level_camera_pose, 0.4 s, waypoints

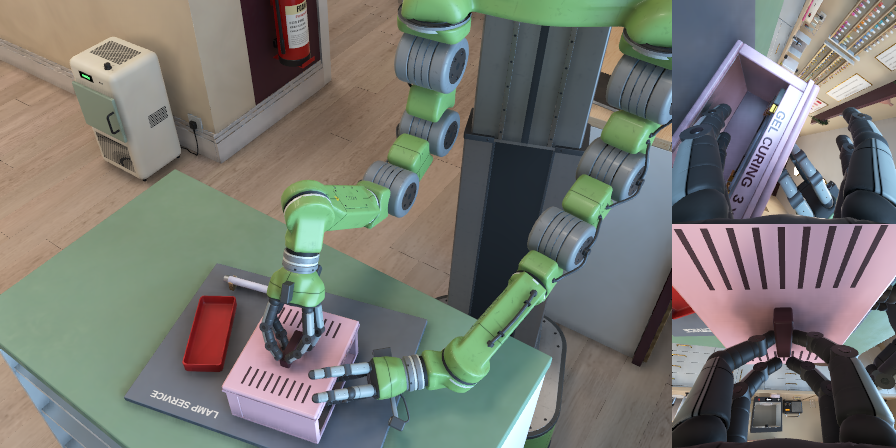R -124 945 691, -18 86 -48, 94 0 -35, 11, tips 18 -13 145, 18 14 146, -18 10 147, -18 -10 147. L -74 982 634, -99 1 -16, 7 -87 -49, 126, tips 18 74 147, 18 -68 149, -18 -74 147, -18 74 147. Base. Camera 1077, -3 69 73, 100 4 0
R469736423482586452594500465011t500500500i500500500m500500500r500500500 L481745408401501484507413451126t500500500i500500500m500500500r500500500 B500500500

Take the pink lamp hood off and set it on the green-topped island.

R469731423482586452594500465000t500535476i500453461m500450454r500550455 L482747408401501484507413452126i500487495
